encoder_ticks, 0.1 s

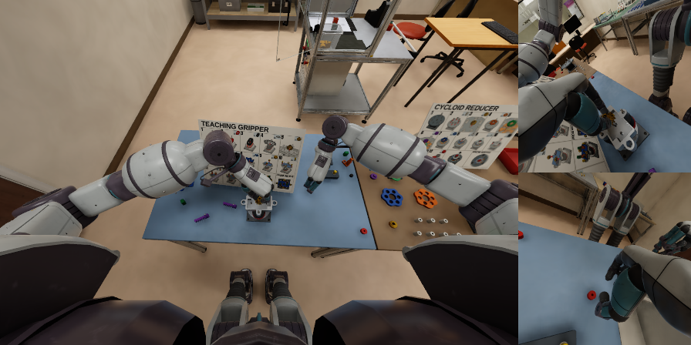R joints 46 52 -61 105 95 -92 -102, 431 -232 74, -1 -1 -100, -84 54 0, 17, tips 25 32 133, 26 85 135, 8 54 93. L joints 42 44 -62 128 79 -69 -43, 335 -1 146, -3 -7 -100, 36 93 -7, 0, tips 21 -44 153, 24 -73 155, 9 -56 79. Torso joints 565. Base. Head 0 60. Camera 99 0 748, 50 0 -87, 0 -100 0
2577,2643,1354,3243,3126,998,887,17,25,32,133,26,85,135,8,54,93,2531,2544,1340,3499,2945,1263,1555,0,21,-44,153,24,-73,155,9,-56,79,565,0,0,2048,2048,2733

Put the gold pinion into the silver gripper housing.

2577,2643,1355,3244,3126,998,887,17,25,32,133,26,85,136,9,54,93,2528,2546,1341,3502,2936,1268,1561,1,23,-54,150,26,-62,151,9,-56,80,565,0,0,2048,2047,2733
